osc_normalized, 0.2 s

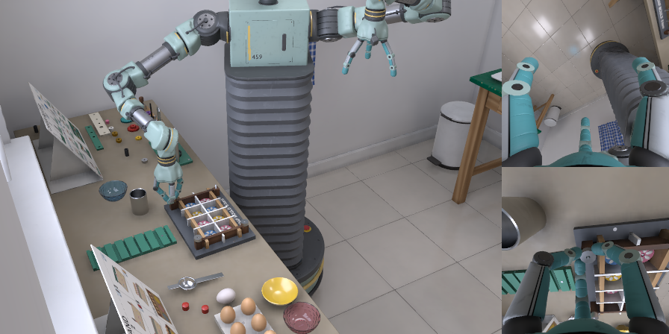R 419 -353 62, 0 0 -100, 18 98 0, 18, tips 0 -15 145, 20 8 146, -15 -2 144. L 358 288 506, 0 0 -100, 34 -94 0, 142, tips 0 82 147, 71 -41 147, -71 -41 147. Base. Camera 1908 -126 1200, -83 3 -56, 4 100 -1

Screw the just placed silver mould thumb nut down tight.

[0.000, 0.013, -0.003, 0.000, 0.000, 0.057, 0.69, 0.000, -0.019, 0.005, 0.020, 0.014, -0.003, -0.017, 0.016, 0.002, 0.002, 0.002, -0.001, 0.000, 0.000, 0.000, -1.00, 0.000, 0.000, 0.000, 0.000, 0.000, 0.000, 0.000, 0.000, 0.000, 0.000, 0.000, 0.000]
